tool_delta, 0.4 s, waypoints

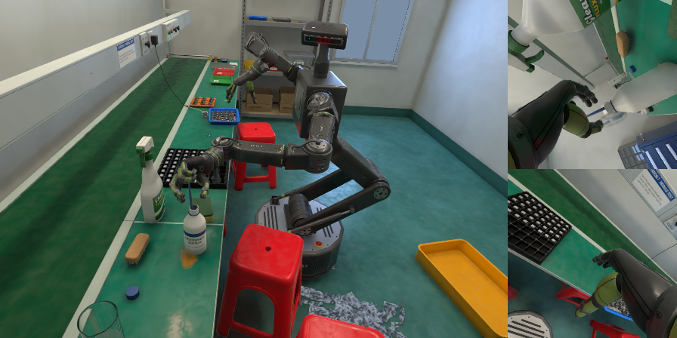R -27 445 1326, 0 100 0, -100 0 -2, 96, tips 15 -12 123, 21 106 124, 4 106 125, -13 107 122, -28 104 102. L -133 480 646, 22 10 -97, 97 3 22, 37, tips 15 -21 124, 24 -73 126, 7 -73 126, -9 -40 66, -21 -39 60. Camera 653, 3 52 86, 100 -6 0

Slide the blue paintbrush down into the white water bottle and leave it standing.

R500500500500500500500 L478499434500500500500t500501500i500500500m500499500r500500500l500500500
